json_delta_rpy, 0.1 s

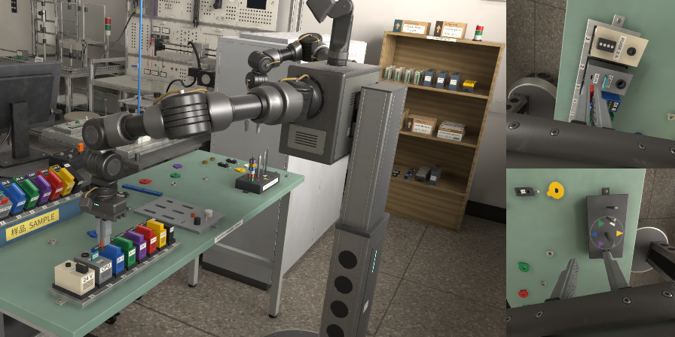R 503 -321 243, 0 0 -100, -97 -24 0, 39. L 367 662 140, 0 -1 -100, 100 5 0, 5. Base. Camera -517 1531 761, 45 -84 -31, -86 -50 9

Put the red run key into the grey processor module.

{"left": {"position": {"x": 0.1, "y": 0.1, "z": -6.7}, "grip": 0.00}}
